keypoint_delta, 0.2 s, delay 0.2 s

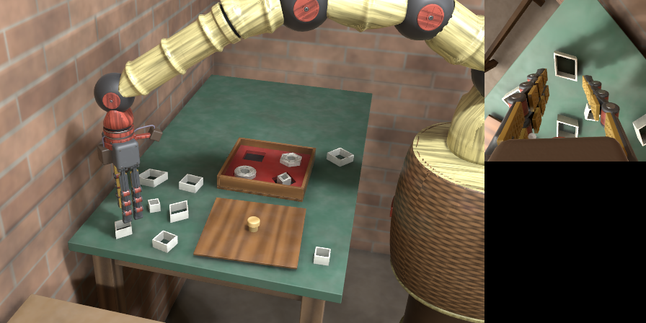R -245 731 1065, 1 100 1, -52 0 85, 50. Base. Camera 1601, 1 50 87, 100 -2 0

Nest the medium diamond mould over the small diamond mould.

R489504494498501500498501500 B500500500
